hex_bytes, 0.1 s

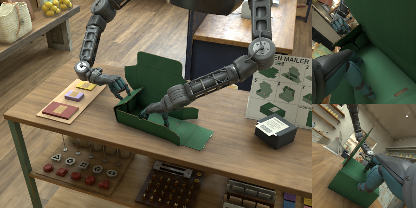R -135 843 1288, 58 74 -34, 65 -67 -36, 25, tips 15 21 124, 15 77 126, 6 44 74, -10 40 66. L 7 921 1186, -2 100 3, 85 4 -52, 96, tips 15 12 123, 21 -101 126, 4 -98 124, -13 -102 122. Base. Camera 1776, 1 57 82, 100 -1 0

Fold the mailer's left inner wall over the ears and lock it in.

80C81881D80C803801C02800800800800800800800800800800800800800800800800800800094800800800800800800800800800800800800800800800
